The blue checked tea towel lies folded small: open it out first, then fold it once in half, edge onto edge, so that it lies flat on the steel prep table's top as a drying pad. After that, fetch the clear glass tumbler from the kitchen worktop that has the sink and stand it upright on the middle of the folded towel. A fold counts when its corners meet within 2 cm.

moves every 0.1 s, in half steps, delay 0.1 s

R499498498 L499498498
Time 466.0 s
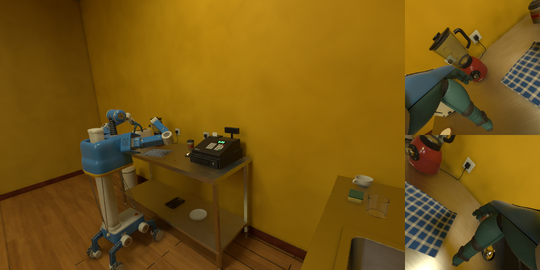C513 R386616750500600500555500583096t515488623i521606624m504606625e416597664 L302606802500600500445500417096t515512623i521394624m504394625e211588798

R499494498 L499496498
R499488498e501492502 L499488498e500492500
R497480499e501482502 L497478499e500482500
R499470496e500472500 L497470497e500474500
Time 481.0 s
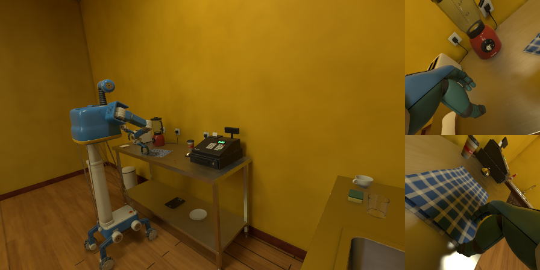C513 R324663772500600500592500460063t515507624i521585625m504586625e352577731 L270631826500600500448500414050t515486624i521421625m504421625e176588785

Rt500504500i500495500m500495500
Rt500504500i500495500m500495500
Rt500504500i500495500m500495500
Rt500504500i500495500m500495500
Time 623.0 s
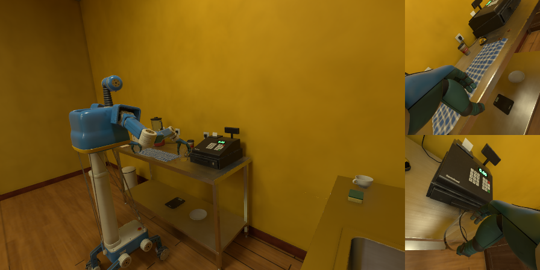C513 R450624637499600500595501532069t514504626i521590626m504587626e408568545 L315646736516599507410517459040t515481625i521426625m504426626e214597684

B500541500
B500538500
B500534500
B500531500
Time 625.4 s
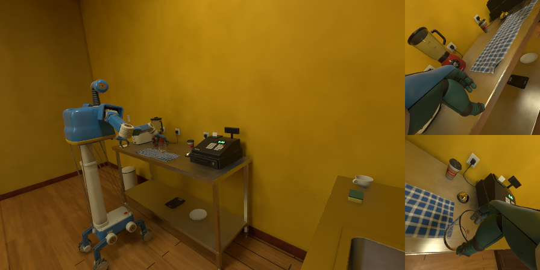C513 R393624700500600499595500532070t515503626i521590626m504587626e350568609 L258646799516599506410517459040t515481625i521426625m504426626e157598748

hold
hold
hold
Rt502521500i499487501m500490499
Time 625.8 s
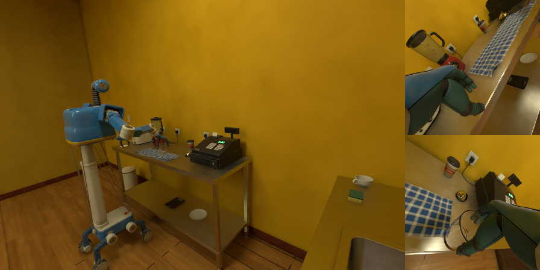C513 R396625697499600500595501532070t515503626i521590626m504587626e350568608 L261645796515599507410517460040t515481625i521426625m504426626e157598747

hold
hold
hold
hold
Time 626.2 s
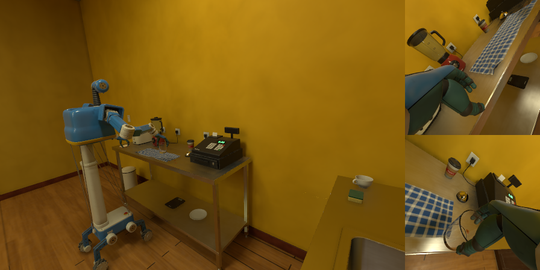C513 R394624698499600500595501532069t516504626i521591626m504587626e350568609 L259646797516599507410517459040t515481625i521426625m504426626e156597748

R494498506500496500500
R484500520500492500500
R469502538500486500500
R456506556500482500500
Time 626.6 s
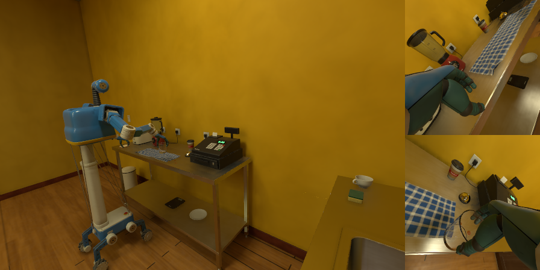C513 R393625700499600500594501535069t516504626i521591626m504587626e351569610 L260645797515599507410517459040t515481625i521426625m504426626e156597748

R445508572502476499500
R440508582502472499500t500519501i499486501
R438510583500470500500
R436510584500470500500
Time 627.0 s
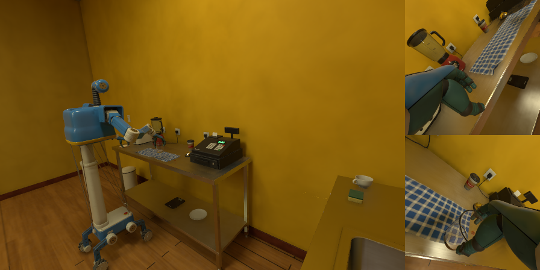C513 R381628717500600500585500553070t516504626i521590626m504587626e354577618 L259645797515599507410517459040t515481625i521426625m504426626e156597748

R436510584502470499500
R438510583502470499500
R436510584500470500500e512534572
R438510583500470500500e511530575
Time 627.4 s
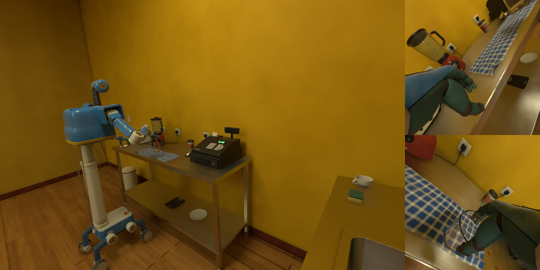C513 R368631736500600500571500571071t515503626i521590626m504587626e357586632 L259646797515599507410517459040t515481625i521426625m504426626e156597748

R445508574503474501500e506526566
R452508563503478501500t499521500m501490499
R466504542500484500500
R479500524500490500500
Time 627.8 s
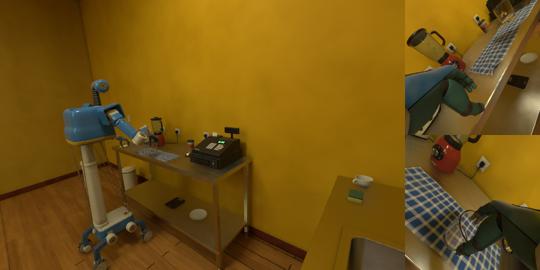C513 R357634751500600500556500583070t515504626i521591626m504587626e358592647 L259646797515599507410517459040t515481625i521426625m504426626e156597748

R489496510
R496496501503498501500
R499496496
R499496496
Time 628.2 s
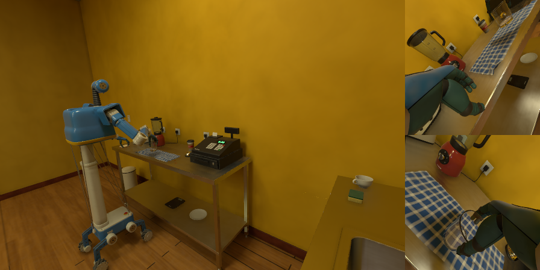C513 R355635754500600500554500584070t514504626i521590627m504587626e358594651 L259646797516599507410517459040t515481625i521426625m504426626e156597748

hold
R501498504
R505502513
R507510527
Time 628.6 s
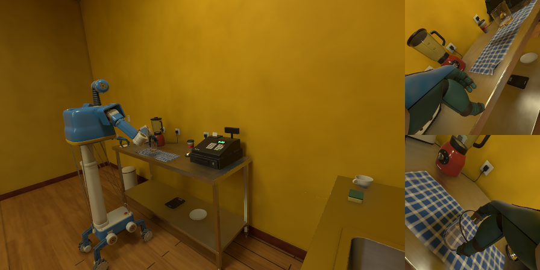C513 R356635754500600500554500584070t514504626i521590627m504587626e358594651 L259646797515599507410517459040t515481625i521426625m504426626e156597748

R509518537
R510524541
R511528538
R507530525
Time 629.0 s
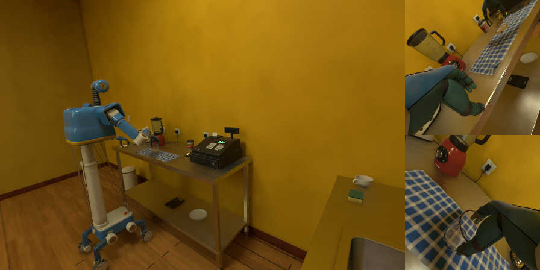C513 R358640763499600500554500584070t514504626i521590627m504587626e357596658 L259646797515599507410517459040t515481625i521426625m504426626e156597748

R505526513
R501518504
R499510498
hold
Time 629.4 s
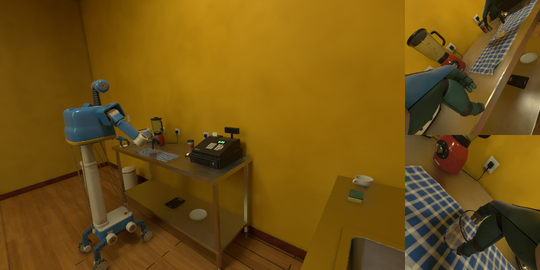C513 R359646766500600500554500584070t514504626i521590627m504587626e356598661 L259646797515599507410517459040t515481625i521426625m504426626e156597748

hold
hold
R499498498
R499502498t501520500
R497504497
